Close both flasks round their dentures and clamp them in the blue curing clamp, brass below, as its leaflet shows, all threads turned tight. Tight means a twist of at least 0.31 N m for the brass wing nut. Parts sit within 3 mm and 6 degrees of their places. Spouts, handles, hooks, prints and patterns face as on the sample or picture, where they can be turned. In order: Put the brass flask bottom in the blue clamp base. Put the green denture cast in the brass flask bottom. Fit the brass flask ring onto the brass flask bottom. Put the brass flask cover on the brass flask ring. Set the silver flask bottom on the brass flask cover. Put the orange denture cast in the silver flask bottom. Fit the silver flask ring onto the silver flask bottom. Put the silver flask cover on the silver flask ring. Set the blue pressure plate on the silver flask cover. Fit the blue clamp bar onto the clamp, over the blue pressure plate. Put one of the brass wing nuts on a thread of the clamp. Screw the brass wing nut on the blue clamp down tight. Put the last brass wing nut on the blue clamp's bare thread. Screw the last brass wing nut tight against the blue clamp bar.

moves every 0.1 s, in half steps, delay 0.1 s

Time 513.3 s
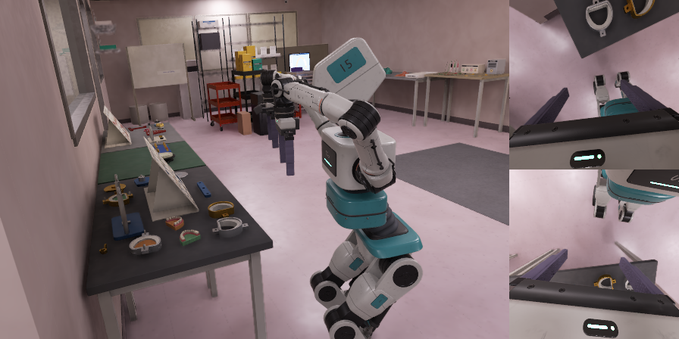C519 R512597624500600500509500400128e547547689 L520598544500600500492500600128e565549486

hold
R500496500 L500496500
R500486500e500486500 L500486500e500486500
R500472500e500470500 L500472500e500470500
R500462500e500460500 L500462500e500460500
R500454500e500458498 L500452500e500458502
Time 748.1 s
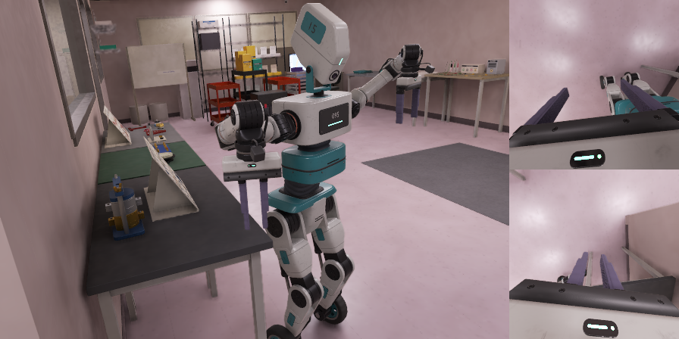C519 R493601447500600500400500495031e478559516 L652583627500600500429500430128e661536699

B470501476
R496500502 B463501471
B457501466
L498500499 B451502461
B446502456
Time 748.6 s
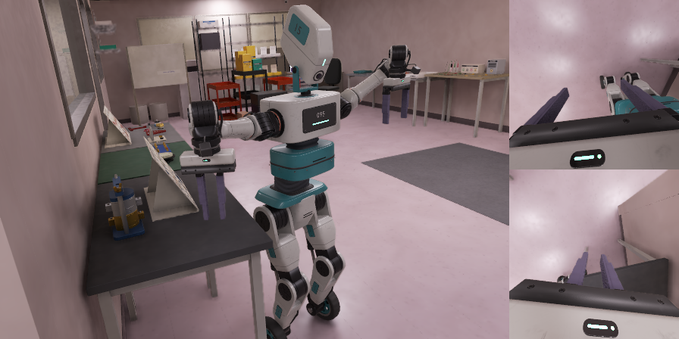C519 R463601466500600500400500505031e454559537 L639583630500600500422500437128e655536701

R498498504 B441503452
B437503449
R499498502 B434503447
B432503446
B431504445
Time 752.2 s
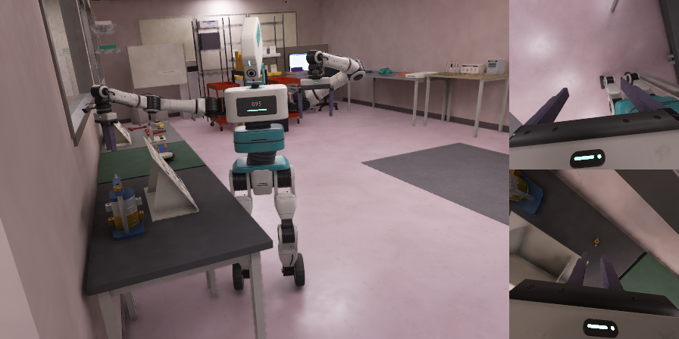C519 R327601659500600500425500566031e364559720 L566582679500600500400500499128e623536724

R498536502500500500503
R494560503500502500500
R494578503500504500504
R497588505500508500500
R495592505500510500500
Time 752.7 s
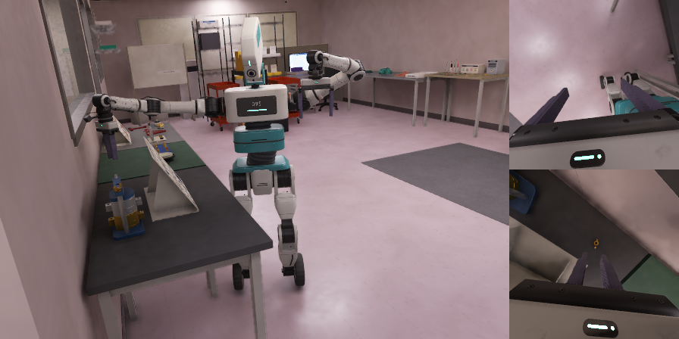C519 R326613660500600500426500567035e362564723 L566582679500600500400500499128e623536724

R495594505498512500500
R494594503498512500500
R494588503500508498500
R494580503
R496558503
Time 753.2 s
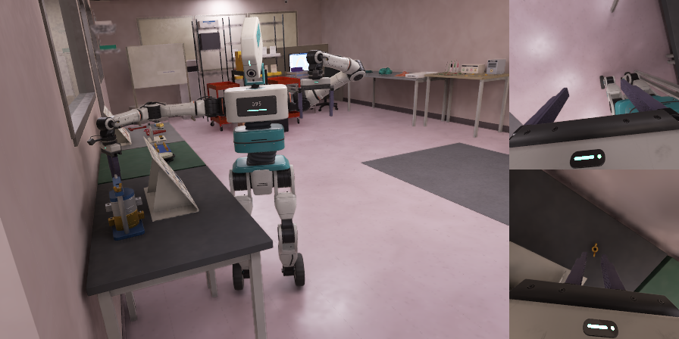C519 R324639661500600501433500574035e361570726 L566582679500600500400500499128e623536724

R498536502
R500516500
hold
hold
hold
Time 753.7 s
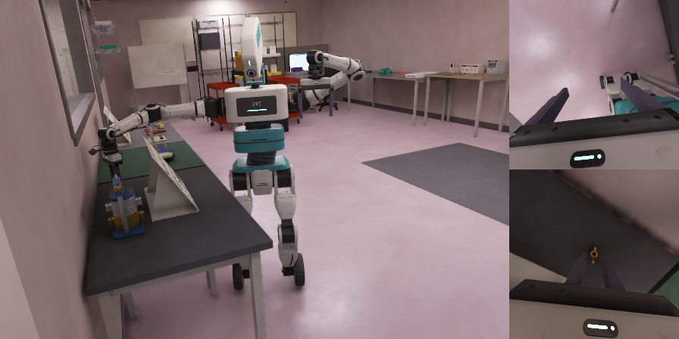C519 R324649661500600500433500574035e361572726 L566582679500600500400500499128e623536724

hold
R500518502
R500536502
R500540500
R500534500
R500520500
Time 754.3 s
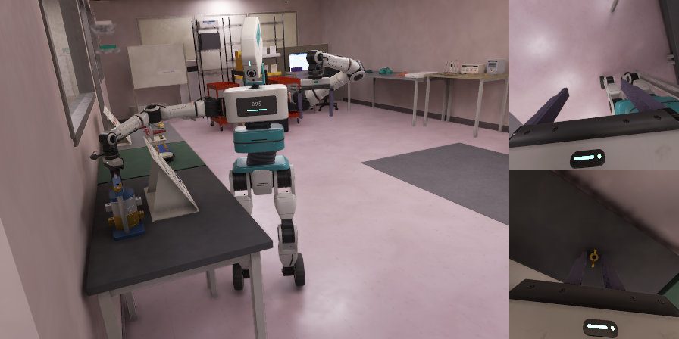C519 R324656662500600500433500574035e361573725 L566582679500600500400500499128e623536724

R500506500498500502500
hold
R500500500500502500475
hold
R500500500
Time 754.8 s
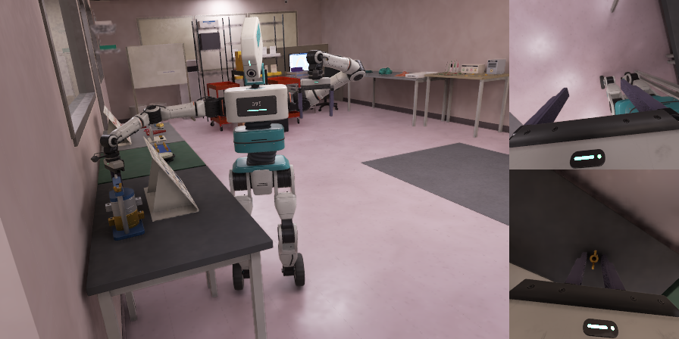C519 R324657661500600500433500574035e361573725 L566582679500600500400500499128e623536724

hold
hold
hold
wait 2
R500484500500498500500
R500466500500494500500
